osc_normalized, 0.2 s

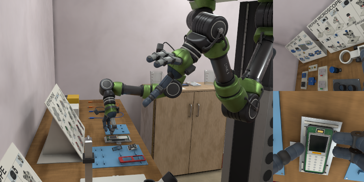R 545 -323 44, 3 4 -100, -5 -100 -4, 37, tips 0 -28 129, 12 27 131, -12 27 130. L 703 348 432, 90 24 -37, -19 -55 -81, 126, tips 0 75 145, 12 -74 147, -12 -74 147. Base. Camera 1049 942 557, -45 -87 -21, -89 45 3

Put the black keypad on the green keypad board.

[-0.019, 0.037, 0.035, -0.108, -0.190, 0.363, 0.41, 0.000, 0.000, 0.000, 0.000, 0.000, 0.000, 0.000, 0.000, 0.000, 0.002, 0.000, -0.001, 0.000, 0.000, 0.000, -1.00, 0.000, 0.000, 0.000, 0.000, 0.000, 0.000, 0.000, 0.000, 0.000, 0.000, 0.000, 0.000]
